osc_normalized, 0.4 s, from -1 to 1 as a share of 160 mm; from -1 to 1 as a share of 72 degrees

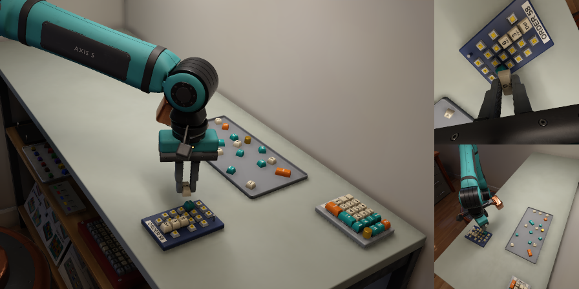R 520 -438 73, 1 0 -100, -95 32 -1, 16. Camera 138 -1164 658, 45 73 -51, 87 -48 8

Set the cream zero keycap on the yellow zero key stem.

[-0.250, -0.080, -0.057, 0.001, 0.001, 0.205, 1.00]
